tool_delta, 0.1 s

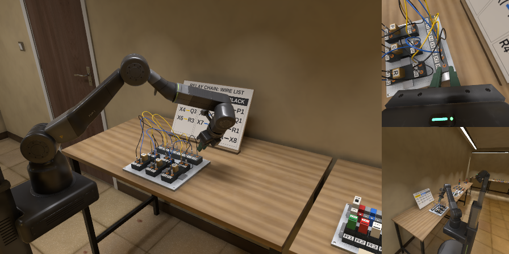R 19 585 1133, -40 80 44, 74 0 67, 17. Base. Camera 677, -2 39 92, 100 5 0

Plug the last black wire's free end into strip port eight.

R496514451490499513508 B500500500
